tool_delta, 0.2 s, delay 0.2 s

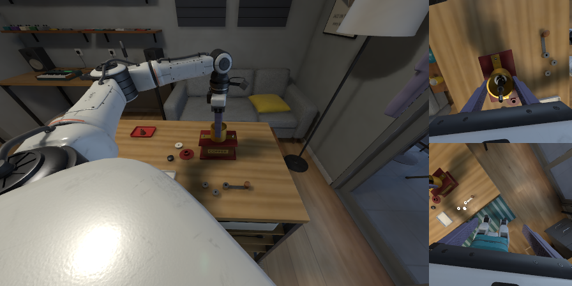R 247 71 92, 0 100 0, 68 0 -73, 128. L 18 368 501, 0 100 0, -10 0 -99, 69. Base. Head 47 42. Camera 506, 0 67 74, 100 0 0

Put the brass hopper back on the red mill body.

R500500500 L500500500500500500515 B500500500
